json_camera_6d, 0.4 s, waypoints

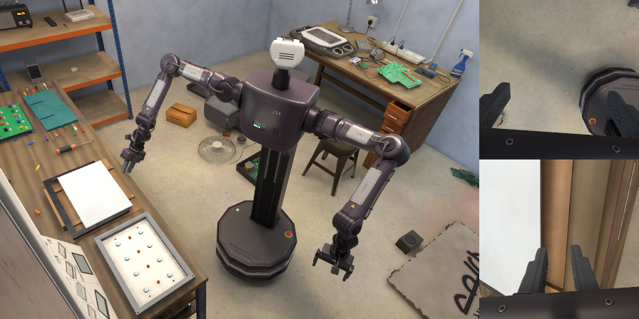R -565 55 1675, -47 82 33, 53 -4 85, 26. L 346 426 1290, -7 72 69, -87 -38 30, 110. Base. Camera 2069, 7 -72 -69
{"right": {"position": [-0.565, 0.055, 1.675], "rotation": [-0.708, -0.568, 0.419, 0.530, -0.036, 0.847], "gripper": 0.026}, "left": {"position": [0.346, 0.426, 1.290], "rotation": [-0.480, 0.583, -0.655, -0.875, -0.379, 0.303], "gripper": 0.110}, "base": [0.000, 0.000, 0.000]}

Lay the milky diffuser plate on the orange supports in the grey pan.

{"right": {"position": [-0.600, 0.070, 1.658], "rotation": [-0.633, -0.570, 0.524, 0.338, 0.406, 0.849], "gripper": 0.026}, "left": {"position": [0.346, 0.426, 1.290], "rotation": [-0.480, 0.583, -0.655, -0.874, -0.379, 0.302], "gripper": 0.110}, "base": [0.000, 0.000, 0.000]}
